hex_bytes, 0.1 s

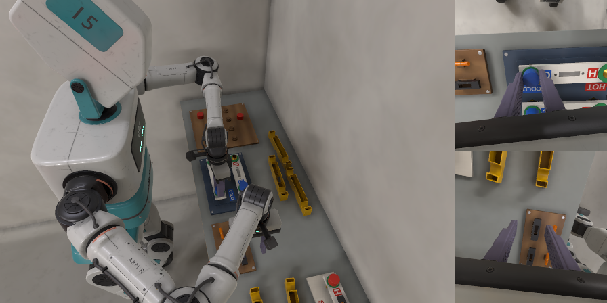R 59 883 434, 0 100 0, -98 0 -22, 53. L -44 936 694, 0 100 0, -31 0 95, 30. Base. Camera 991, -1 73 68, 100 2 0

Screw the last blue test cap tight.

80080080080080080095D800800800800801AA4FFF800800800
